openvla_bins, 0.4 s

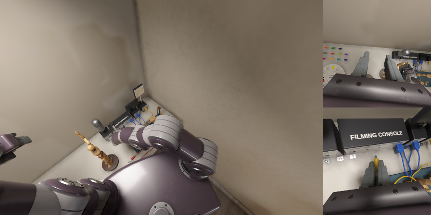R -289 176 919, -12 -2 99, 69 -72 7, 11. L -526 136 443, -39 12 91, 74 -55 38, 40. Base. Camera 919, 0 -58 -82

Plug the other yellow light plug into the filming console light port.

131 124 150 133 122 115 0 128 128 128 128 128 128 109 128 128 128
